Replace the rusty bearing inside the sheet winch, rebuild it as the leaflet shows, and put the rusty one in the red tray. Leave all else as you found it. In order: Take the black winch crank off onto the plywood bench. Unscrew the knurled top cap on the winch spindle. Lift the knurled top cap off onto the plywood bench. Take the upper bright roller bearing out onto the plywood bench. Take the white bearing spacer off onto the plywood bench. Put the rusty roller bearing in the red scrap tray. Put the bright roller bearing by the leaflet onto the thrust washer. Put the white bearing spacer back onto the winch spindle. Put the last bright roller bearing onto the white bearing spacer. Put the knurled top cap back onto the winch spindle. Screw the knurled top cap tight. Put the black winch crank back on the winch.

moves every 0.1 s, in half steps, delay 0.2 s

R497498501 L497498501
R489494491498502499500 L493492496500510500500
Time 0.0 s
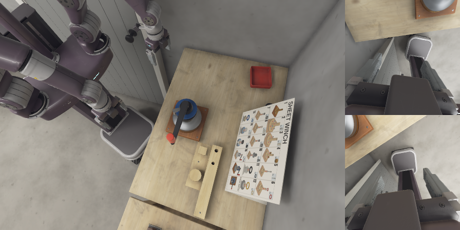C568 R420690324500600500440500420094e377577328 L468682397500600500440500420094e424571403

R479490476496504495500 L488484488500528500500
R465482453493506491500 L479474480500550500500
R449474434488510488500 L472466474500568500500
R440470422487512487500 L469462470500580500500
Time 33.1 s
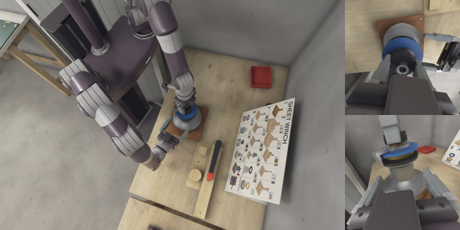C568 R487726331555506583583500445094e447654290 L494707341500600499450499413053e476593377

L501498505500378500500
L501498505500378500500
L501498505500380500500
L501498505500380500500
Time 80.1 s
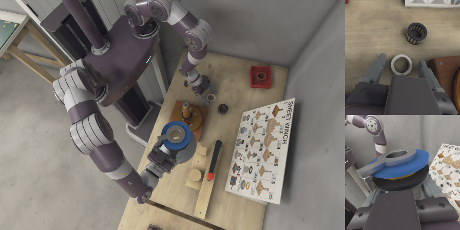C568 R488677299555506583584500445074e435616285 L531752373559571461445500416077e508644388

hold
L498498503500500500460
L498498503500500500460
L498498503500500500460
L498498503500500500490
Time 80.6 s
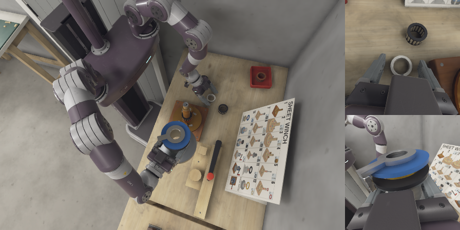C568 R488677299555506583584500445074e435616285 L531753373559571461445500416065e508644388

L500494504500500500490
L500474504500500500490
L496450502
L493422496498502499500
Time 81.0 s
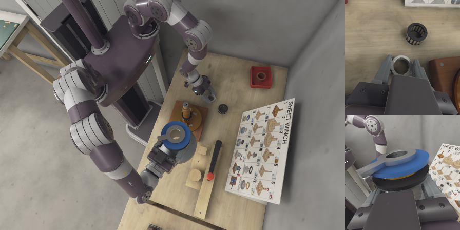C568 R488677299555506583584500445074e435616285 L531752373559571461445500416048e508644388

L486400489499508497500
L475394476502514497500
L463396464502520497500
L452400455502524497500
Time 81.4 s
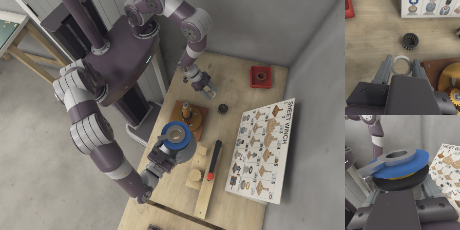C568 R488677299555506583584500445074e435616285 L529737372558571460443500418048e506629388

L447404452502526497500
L447406449501528498500
L447406449501528498500
L444408450504528498500
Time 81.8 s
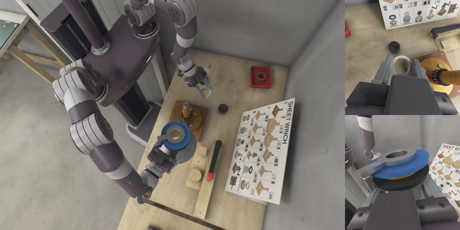C568 R488677299555506583584500445074e435616285 L520716363553571453431504428048e494607385

L441414446501528498500
Re499500502 L432438438498526503500e443444505
L428466433494524506500
L440500445493518508500
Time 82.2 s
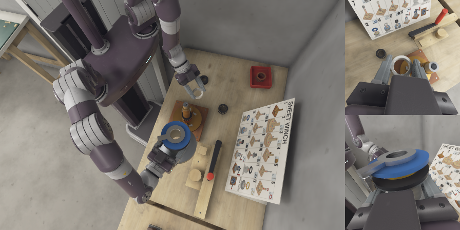C568 R488677299555506583584500445074e435616285 L508698351544571445418506442048e479588388

L459526464494510506500
L477540484497506505500
L489542498
L498526503
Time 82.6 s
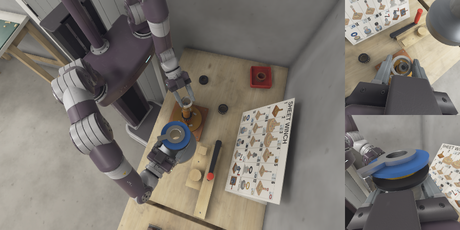C568 R488677299555506583584500445074e435616285 L496696339534571438412501452048e472587383

hold
hold
L497498505
L498500503
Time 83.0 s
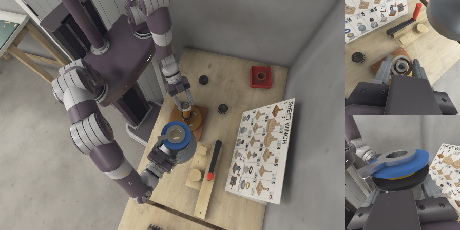C568 R488677299555506583584500445074e435616285 L496703339533571437411500454048e474593379

L501506503
L501512503
L500518504
L498524503
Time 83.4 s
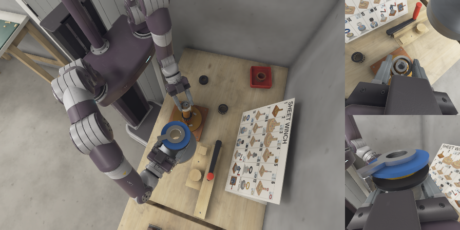C568 R488677299555506583584500445074e435616285 L496703339533571437411500454048e474593379

L498546503
L498566503
L501578503
L501578503
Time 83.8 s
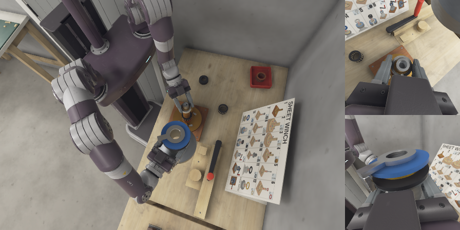C568 R488677299555506583584500445074e435616285 L496710339533571438411500454048e476600375

L498562503498500499500
L498540503
L498518503
hold
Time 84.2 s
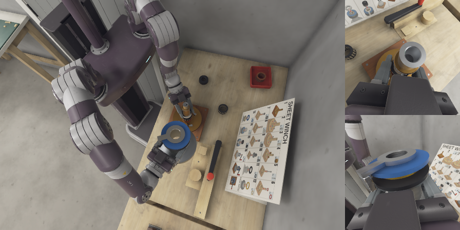C568 R488677299555506583584500445074e435616285 L496726338533570437411500454048e480617368

hold
hold
L498500503500500500526
hold
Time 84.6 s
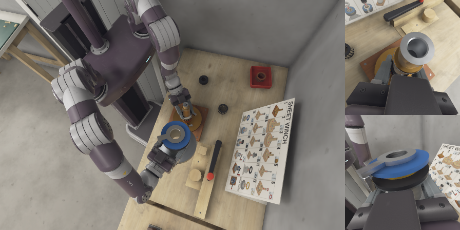C568 R488677299555506583584500445074e435616285 L496728338533570437411500454048e480619368

hold
hold
L498496508502500501500
L494490522503498502500
L486480538505496503500
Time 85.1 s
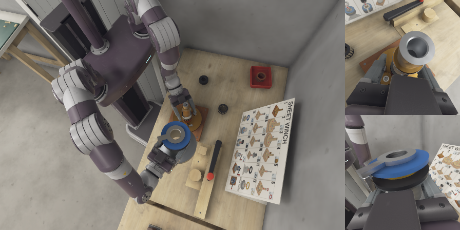C568 R488677299555506583584500445074e435616285 L496729338533570437411500454074e480620367

L479470558510496506500
L477468573513496505500
L498472569509490505500
L529482557503482502500
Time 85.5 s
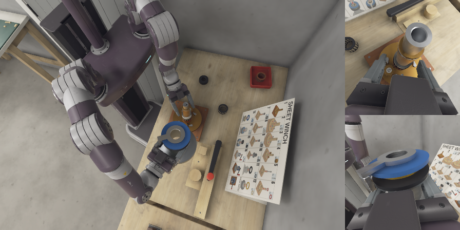C568 R488677299555506583584500445074e435616285 L493725345532574441412500452074e479614370

L563496547500474500500
Re499500502 L586506540498470496500e561514527
L594522531494470494500
L594538522494472494503
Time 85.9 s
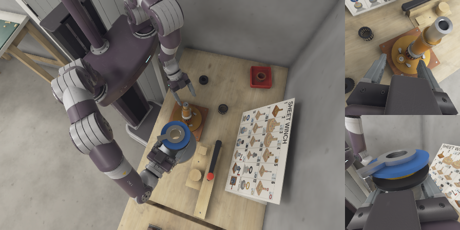C568 R488677299555506583584500445074e435616285 L498721357537577448419500442074e485610376

L588552513496478495500
L583558506497482493500
L580560503497482493500
L575558503496484495500
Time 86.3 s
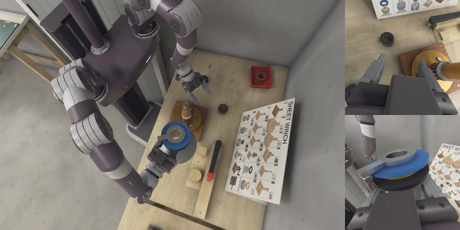C568 R488677299555507583584500445074e435616285 L521731362550574454432500427077e500622382

L559548503495488497500
L540532503497492498500
L520514502
L506502501
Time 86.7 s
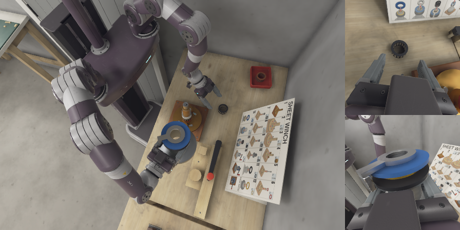C568 R488677299555506583584500445074e435616285 L534742362556571457439500421077e505632384

hold
hold
L510508495
L523520486
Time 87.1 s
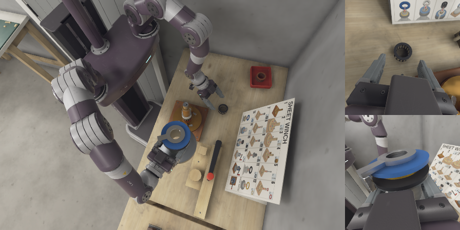C568 R488677299555506583584500445074e435616285 L537744362557571458441500420077e506634384

L531528479
L532528477501500498500
L527524481
L520518486
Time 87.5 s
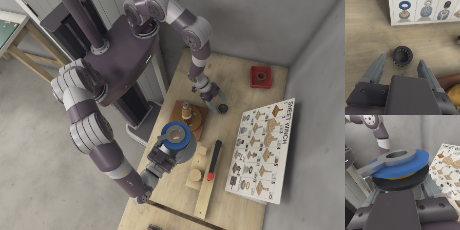C568 R488677299555506583584500445074e435616285 L541748358557571458441500420077e507638383

L509510496
L502502501
hold
hold
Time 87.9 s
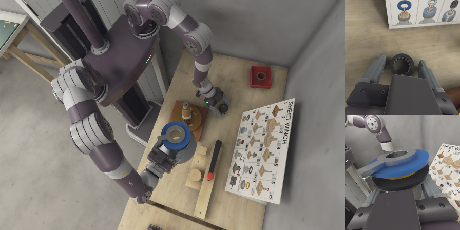C568 R488677299555506583584500445074e435616285 L546752355557570458441501420077e508643383

hold
hold
L500496504
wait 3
L499498502500500500460
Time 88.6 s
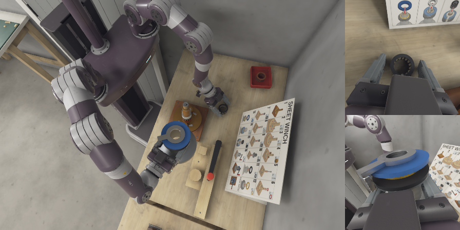C568 R488677299555506583584500445074e435616285 L546752355557570458441501420077e508643383

L499498502500500500460
L498498503500500500460
L500498504500500500490
L500486504500500500490
L498468503500500500490
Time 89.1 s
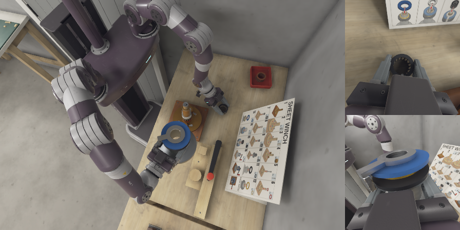C568 R488677299555506583584500445074e435616285 L546752355557571458441501420051e508643383

L495442501
L489418498498502499500
L477404496500506500500
L461402491501510498500
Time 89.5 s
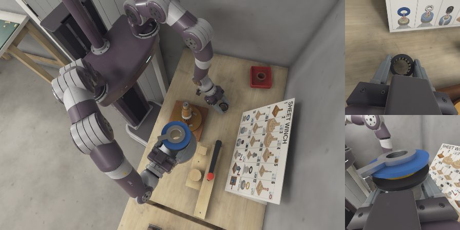C568 R488677299555506583584500445074e435616285 L546746355557571459441501420051e507636383

L450406486502514497500
L439414482502518497500
L432418480504522498500
L431418479504522498500
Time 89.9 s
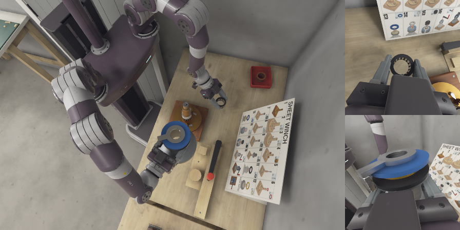C568 R488677299555506583584500445074e435616285 L537724352555570455434503425051e499612383

L431418479501522498500
L430418481501522498500
L428420480501522498500
L425424478500522500500
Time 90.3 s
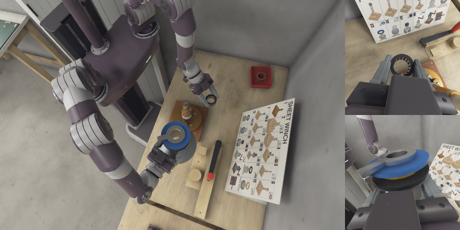C568 R488677299555506584584500445074e435616285 L524709348549571449425505434051e489600383

L417442476499522502500
L408470475496520507500
L420500478493516508500
L445524486494510506500
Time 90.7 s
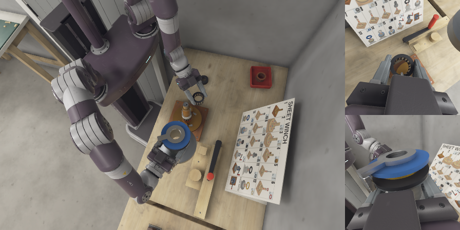C568 R488677299555506583584500445074e435616285 L508694343542571443416506446051e476586388

L469538493497506505500
L487542499
L495532504
L499514506
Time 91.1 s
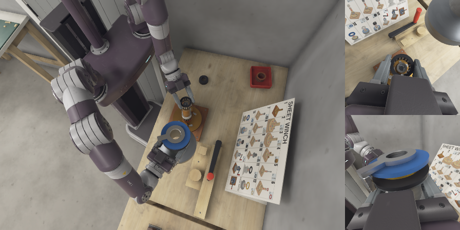C568 R488677299555506583584500445074e435616285 L496698339534571438412501453051e472589383

hold
hold
hold
L499504502
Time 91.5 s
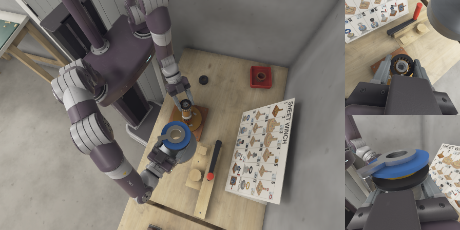C568 R488677299555506583584500445074e435616285 L496703339533571438412500453051e473593380

L499512502
L501516503
L501518503
L498534503
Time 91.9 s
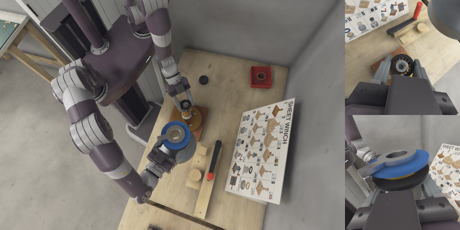C568 R488677299555506583584500445074e435616285 L496704338533571438412500453051e474594379

L498554503
Re499502502 L498566503e522570460
L500564504
L500550504
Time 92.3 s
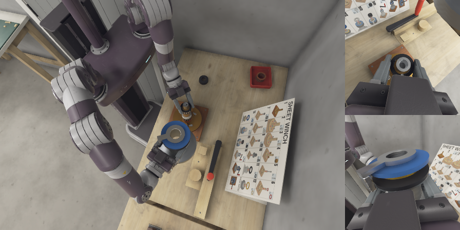C568 R488677299555506583584500445074e435616285 L496712338533571438412500453051e476602374

L498532503
L498514503
hold
hold
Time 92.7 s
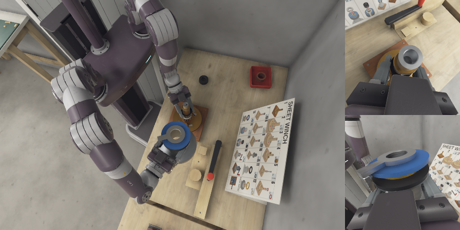C568 R488677299555506583584500445074e435617285 L496724338533571438412500453051e479614369

L500498504500500500521
hold
hold
hold
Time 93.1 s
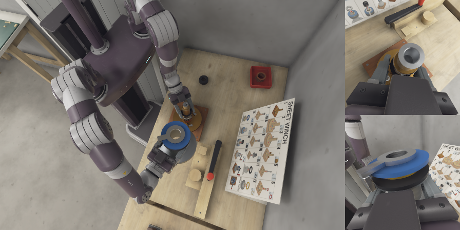C568 R488677299555506583584500445074e435617285 L496724338533571438412500453070e479615369

L496498507
L491490523503500502500
L484480542507498504500
L477468566510496506500
R499492509 L479464578514494508500
